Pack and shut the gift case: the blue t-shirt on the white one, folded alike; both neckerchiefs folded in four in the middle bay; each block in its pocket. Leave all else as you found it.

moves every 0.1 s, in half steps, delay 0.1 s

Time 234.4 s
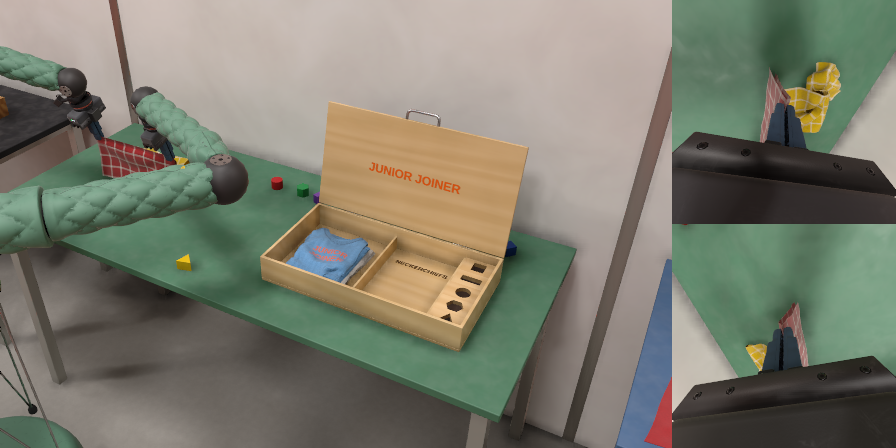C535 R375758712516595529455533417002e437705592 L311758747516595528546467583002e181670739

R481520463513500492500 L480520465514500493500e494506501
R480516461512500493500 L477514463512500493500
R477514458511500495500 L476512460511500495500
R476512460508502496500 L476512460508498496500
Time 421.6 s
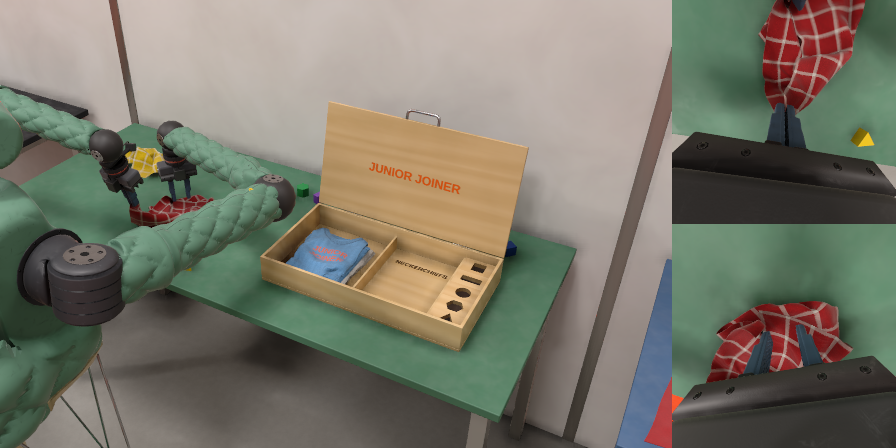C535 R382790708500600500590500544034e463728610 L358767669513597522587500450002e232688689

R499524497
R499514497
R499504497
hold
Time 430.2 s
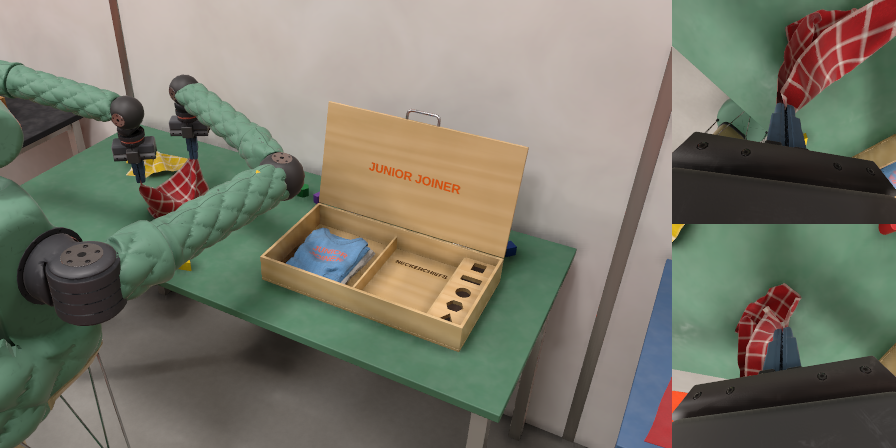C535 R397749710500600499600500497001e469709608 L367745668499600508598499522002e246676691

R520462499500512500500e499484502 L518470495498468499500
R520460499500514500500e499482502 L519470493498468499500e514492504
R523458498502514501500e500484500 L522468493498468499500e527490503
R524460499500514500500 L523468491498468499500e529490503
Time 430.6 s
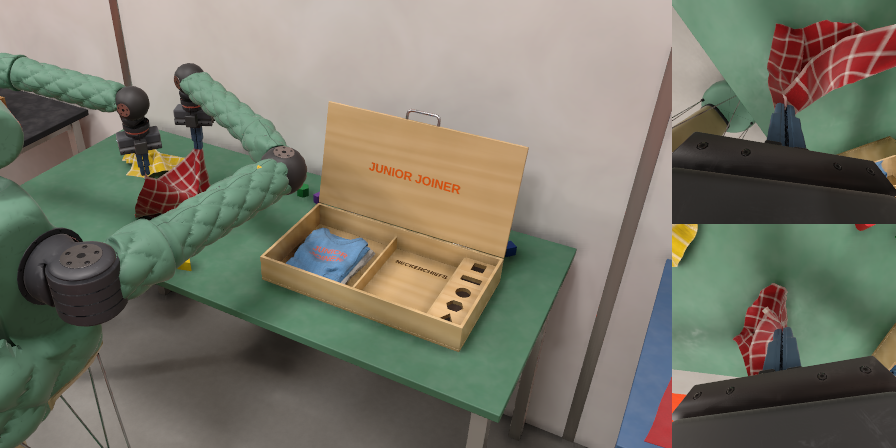C535 R401742711500600500599500487001e471704606 L372739667498600506589499545002e250672691

R527458499500514500500 L527464492498468499500e529484503
R527460499500512500500 L527464492498470499500e527486503
R528458497500512500500 L527462492499470497500e528484502
R528456497500514500500 L528464490499468497500e531484501
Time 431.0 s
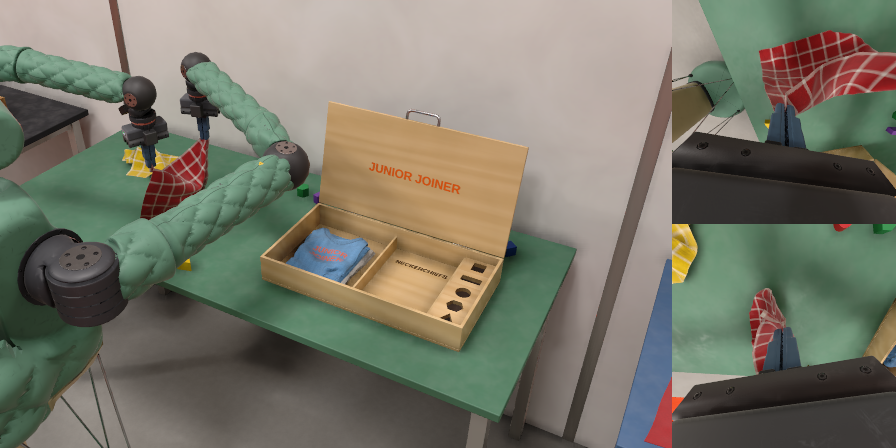C535 R407733711500600499597500477001e472699605 L377732666498600504577498564002e255667691

R528456497500514500500 L531464489498468499500e533482500
R530458498500512500500 L531460489497468498500
R531458497500512500500 L534460489497468498500
R531458497500514500500 L534460489498468499500
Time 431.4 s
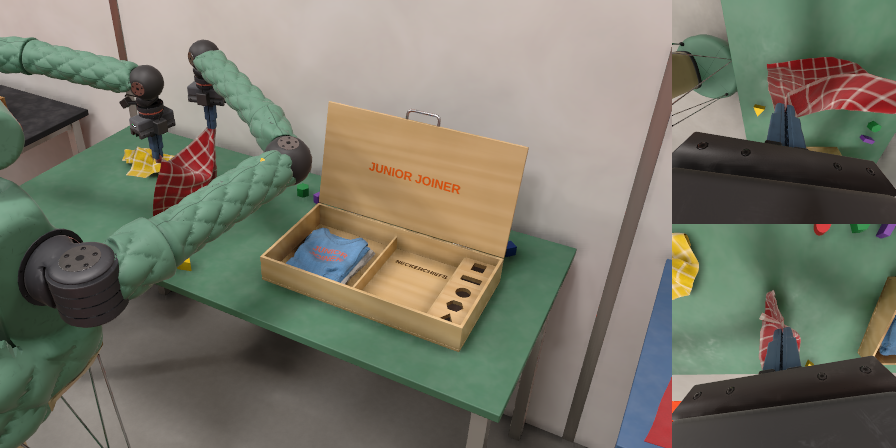C535 R414725711500600499595500468001e474695603 L384724665499600502559499581002e261662690

R534454496501514498500 L535458487498468499500
R535454497503514499500 L535458490499468497500
R533456498502512501500e499474497 L534460489499470497500e537478495
R527464496500510500500e497456493 L531464489498474499500
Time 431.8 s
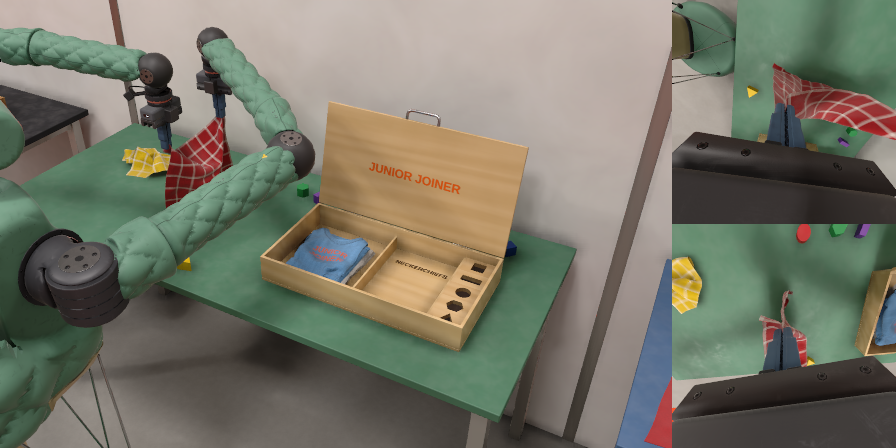C535 R421716711500600500591500459001e476690601 L391716663500600501539499592002e268656689

R524466497500510500500e495460497 L525468490498478499500
R518474498500508500500e492484504 L517478492498484499500
R511486498e492500509 L511486495500490500500
R504494498e492504509 L505494496500496500500
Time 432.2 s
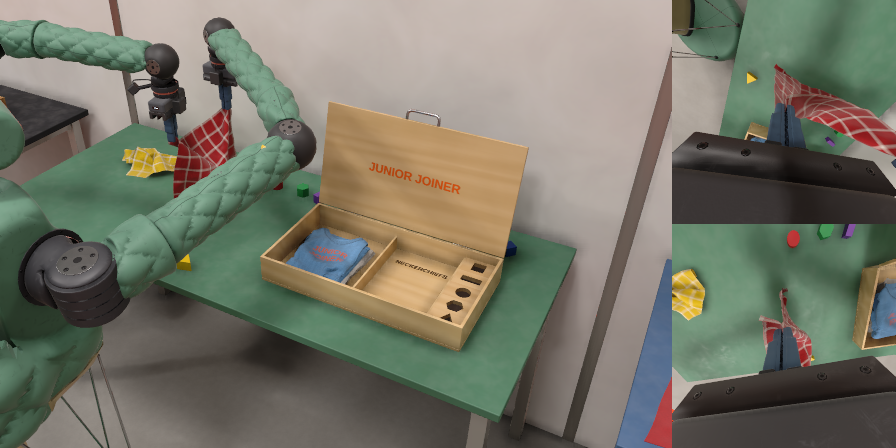C535 R424712711500600500589500455001e476683599 L395713662500600500529500596002e272652688

hold
R501496496
hold
hold
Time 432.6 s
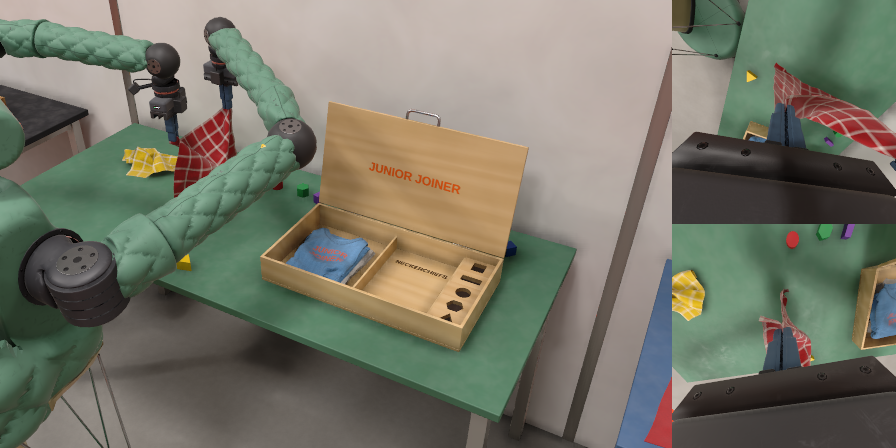C535 R424712711500600500589500455001e476683599 L395712662500600500529500596002e272652688

hold
hold
hold
hold
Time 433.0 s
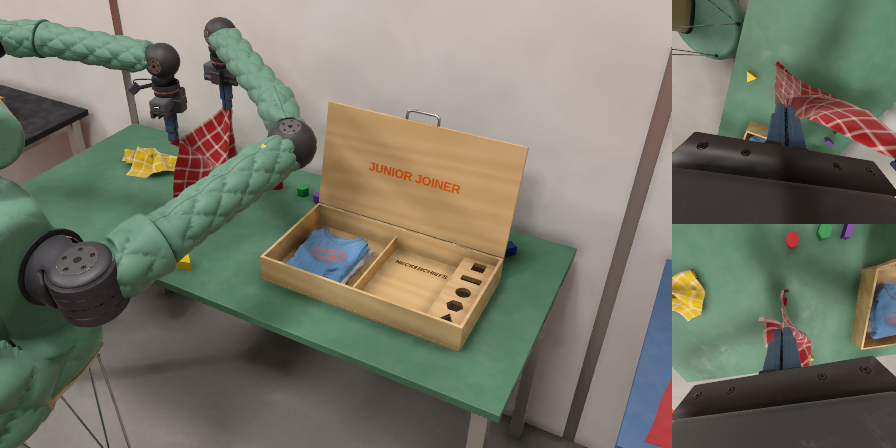C535 R424712711500600500589500455001e476683599 L395712662500600500529500596002e272652688

hold
hold
hold
R496500507500502500500 L491492496
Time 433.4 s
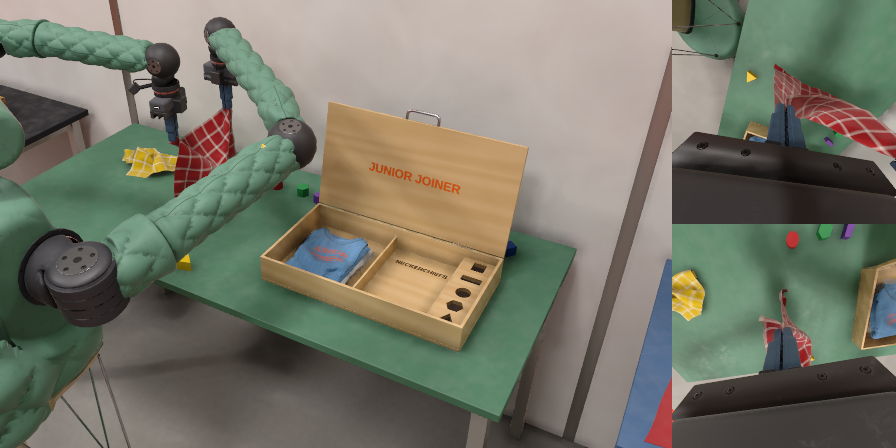C535 R424712712500600500589500455001e476683599 L395712662500600500529500596002e272652688

R489504517500504500500 L477488499
R475506524 L463490509500498500500
R465504527500502500500 L456494519
R457500529500502500500 L451496527e456518502
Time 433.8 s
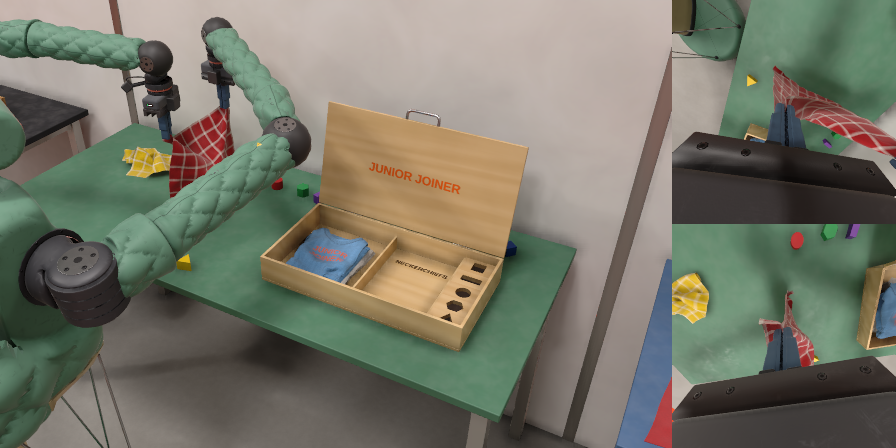C535 R418714718500600499588500453001e471684604 L386711665500600500528500596002e264653687

R451500530 L449498531e450520500
R450498529503502499500 L449498531e450524500
R450500529 L449498531500502500500e452526500
R450498529 L450498529
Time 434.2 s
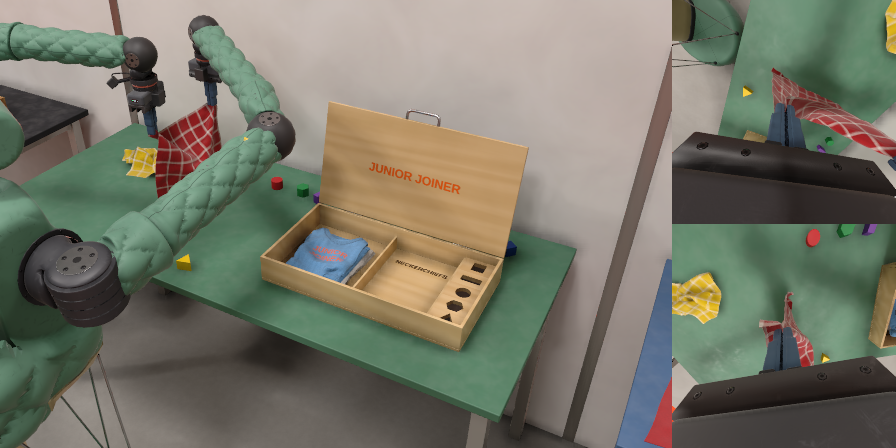C535 R408714725500600500588500452001e462683611 L375711672500600500529500596002e251656686

R449500531 L449500531
R449502531500502500500e434506542 L447502532
R449502531e430500540 L449502531
R450502529 L450504529502500501500
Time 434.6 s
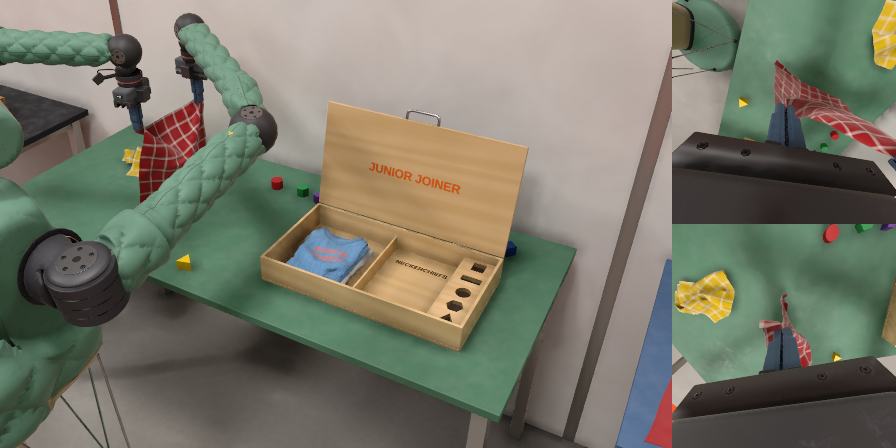C535 R397715731500600500587500451001e450682618 L365712679501600499529500596002e239662685

R450504529 L450504529e455524492
R448506528 L449506531e453524491
R448508528 L450508529e455528492
R451514527 L451514527e459530492
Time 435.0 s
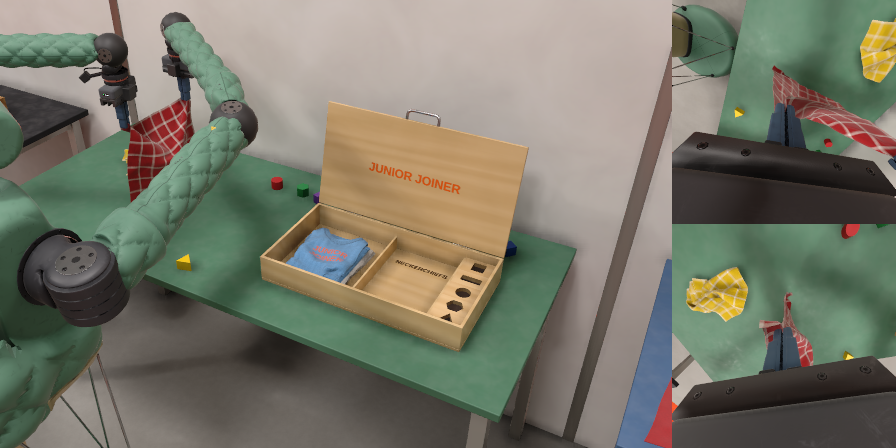C535 R386717738500600500587500451001e438683624 L354714686500600500529500596002e228666682

R457522525 L457522525
R487534506 L486534507
R518544488 L518544488
R540546476 L538546475
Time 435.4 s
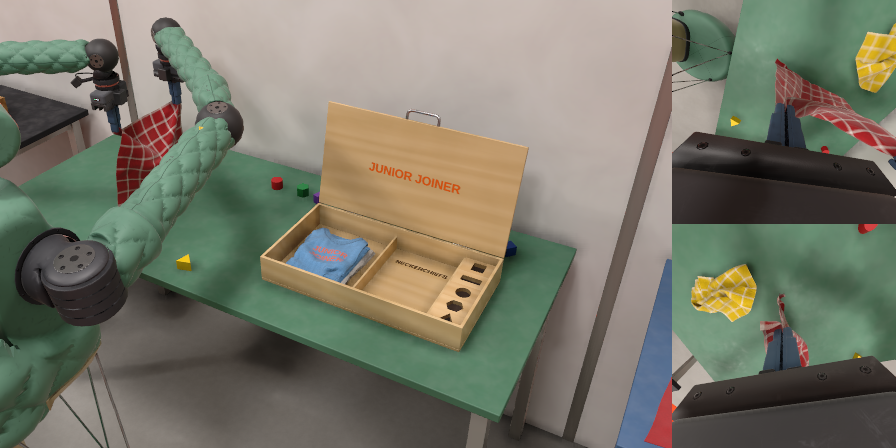C535 R382725741501600500587499451001e435687625 L350722688500600500529500596002e225670682

R543540471 L543540471
R541534467e534526489 L543532468e543504519
R541528467e535522487 L543528468e547500519
R544522467e537524484 L545524465e553500521
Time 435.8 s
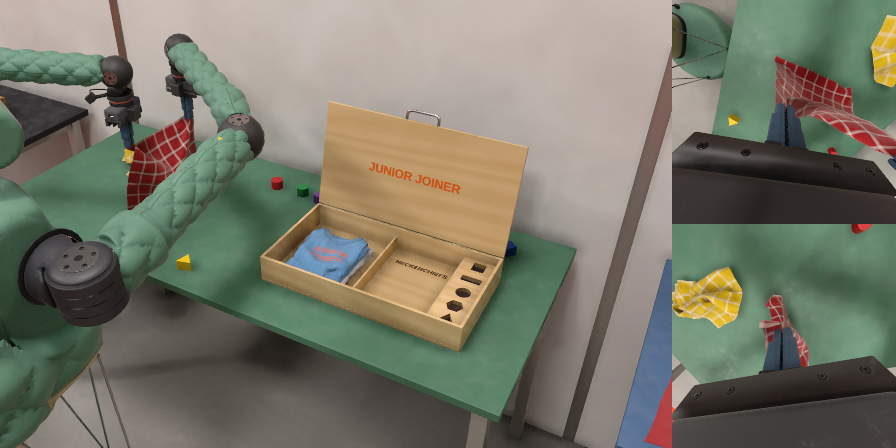C535 R391733735500600500587500451001e447692621 L359730683500600500529500596002e234670685

R548522467e535526483 L546524466e556502520
R549526465e535526483 L550524468e559504520
R549526465e537526481 L551526467e561506521
R547526469e534526482 L548526467e559508520
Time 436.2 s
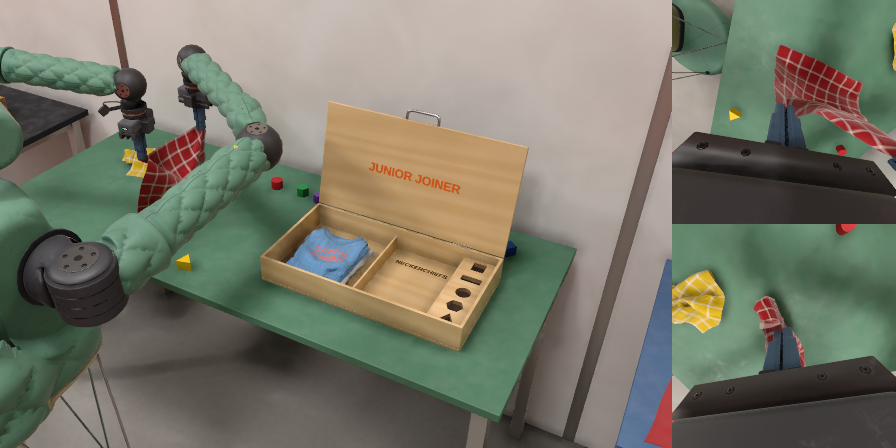C535 R402739728500600500587500451001e459695615 L369736676500600500529500596002e245669689

R547526469e532526480 L546528466e560510518
R546526466e532528480 L545528468e561510516
R546526466e530528479 L546528466e564512516
R545528468e529526478 L545526468e562512515
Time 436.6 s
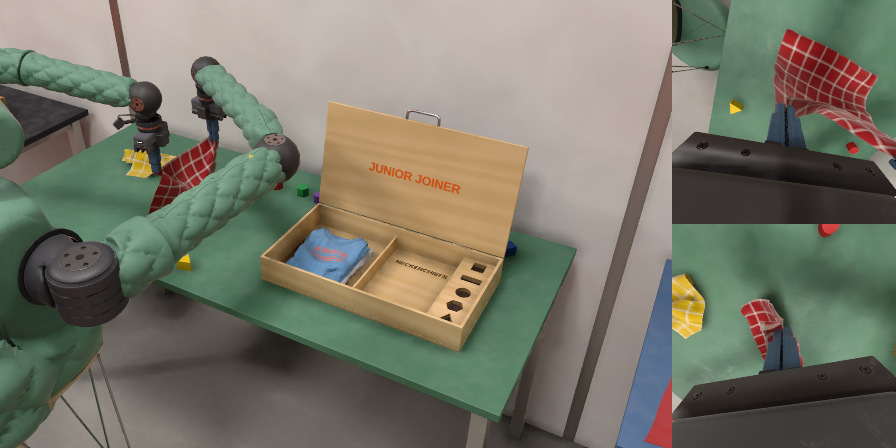C535 R412746722500600500587500451001e468699608 L380743670500600500529500596002e257669692

R547530469e529526478 L547528469e563514513
R545528468e526526479 L547528469e562512512
R545530468e527528477 L545530468
R545530468e526530479 L545530468
